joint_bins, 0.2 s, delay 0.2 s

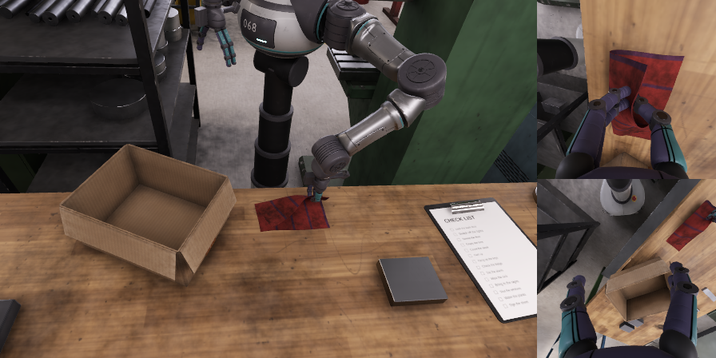R joints 148 -1 53 95 -27 -66 -30, 275 18 1198, 0 0 -100, 0 100 0, 83, tips 0 -50 96, 8 49 97, -8 49 97. L joints 84 76 60 105 92 58 73, 238 309 922, -14 -15 -98, 66 72 -21, 0, tips 0 8 99, 8 -1 98, -8 -1 97. Torso joints 460. Camera 742 534 1522, -56 -41 -72, -64 77 7

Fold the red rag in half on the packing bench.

128 128 128 128 128 128 128 255 128 128 128 128 128 128 128 128 128 121 117 129 98 157 130 95 1 128 128 128 128 128 128 128 128 128 128
